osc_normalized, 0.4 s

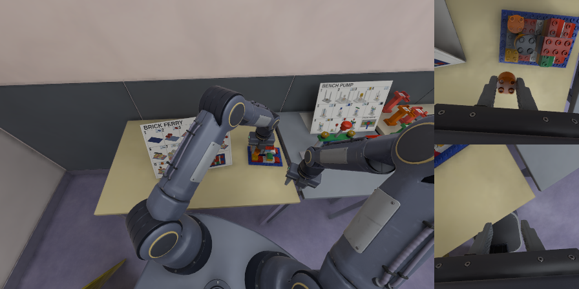R 421 -182 152, 0 0 -100, -10 -100 0, 46. L 551 3 136, -1 0 -100, 29 -96 0, 30. Base. Camera 43 25 827, 55 21 -81, 35 -94 0

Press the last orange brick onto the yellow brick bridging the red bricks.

[0.000, 0.000, 0.000, 0.000, 0.000, 0.000, 0.16, 0.139, -0.006, 0.013, 0.000, 0.000, 0.000, 0.61, 0.000, 0.000, 0.000]
